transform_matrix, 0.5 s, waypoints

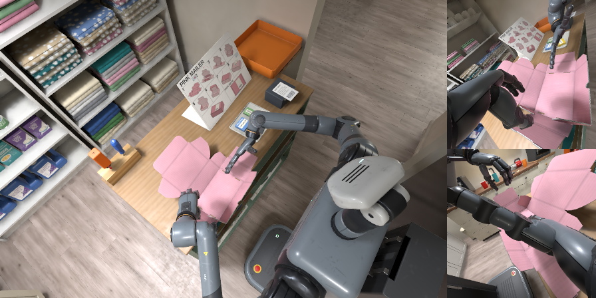R 404 -148 938, -70 42 -58, 62 76 -19, 96, tips 124 2 32, 33 142 97, 6 153 102, -22 148 93. L 465 133 1026, 5 -13 -99, -73 67 -13, 55, tips 17 -11 124, 27 -82 125, 6 -83 124, -16 -81 121. Base. Camera 181 250 1970, 32 -35 -88, -80 -59 -6
right matrix: -0.358 0.619 -0.699 0.404 0.493 0.761 0.422 -0.148 0.793 -0.193 -0.578 0.938; gripper: 0.096; thumb: 0.124 0.002 0.032; index: 0.033 0.142 0.097; middle: 0.006 0.153 0.102; ring: -0.022 0.148 0.093
left matrix: -0.679 -0.732 0.051 0.465 -0.731 0.670 -0.130 0.133 0.061 -0.125 -0.990 1.026; gripper: 0.055; thumb: 0.017 -0.011 0.124; index: 0.027 -0.082 0.125; middle: 0.006 -0.083 0.124; ring: -0.016 -0.081 0.121
base: 0.000 0.000 0.000

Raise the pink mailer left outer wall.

right matrix: -0.646 0.527 -0.552 0.432 0.363 0.848 0.385 -0.240 0.672 0.049 -0.739 0.912; thumb: 0.124 0.001 0.031; ring: -0.022 0.145 0.097
left matrix: -0.276 -0.961 0.016 0.473 -0.954 0.272 -0.124 0.053 0.115 -0.050 -0.992 0.972; gripper: 0.032; thumb: 0.018 -0.024 0.123; index: 0.026 -0.074 0.124; middle: 0.006 -0.078 0.124; ring: -0.016 -0.078 0.121
